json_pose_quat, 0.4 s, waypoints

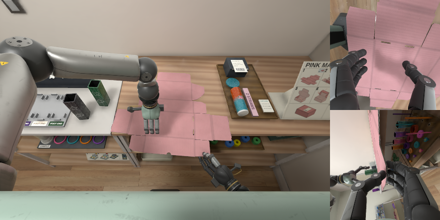R 339 -188 864, 83 50 -24, -20 -12 -97, 0, tips 0 -5 141, 23 9 145, 0 10 146, -23 9 146. L 477 57 939, 0 0 -100, 100 1 0, 85, tips 0 51 145, 23 -50 147, 0 -51 147, -23 -51 147. Base. Head 0 56. Camera 125 -2 1563, 56 0 -83, 0 -100 0
{"right": {"position": [0.339, -0.188, 0.864], "rotation": [0.538, -0.686, 0.386, -0.302], "gripper": 0.000, "thumb": [0.000, -0.005, 0.141], "index": [0.023, 0.009, 0.145], "middle": [0.000, 0.010, 0.146], "ring": [-0.023, 0.009, 0.146]}, "left": {"position": [0.477, 0.057, 0.939], "rotation": [0.001, 0.704, 0.710, -0.003], "gripper": 0.085, "thumb": [0.000, 0.051, 0.145], "index": [0.023, -0.050, 0.147], "middle": [0.000, -0.051, 0.147], "ring": [-0.023, -0.051, 0.147]}, "base": [0.000, 0.000, 0.000], "head": [0.001, 0.976]}

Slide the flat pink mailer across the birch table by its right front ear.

{"right": {"position": [0.348, -0.183, 0.864], "rotation": [0.539, -0.686, 0.385, -0.302], "thumb": [0.000, -0.006, 0.140], "middle": [0.000, 0.010, 0.145], "ring": [-0.023, 0.009, 0.145]}, "left": {"gripper": 0.084, "thumb": [0.000, 0.052, 0.145]}}
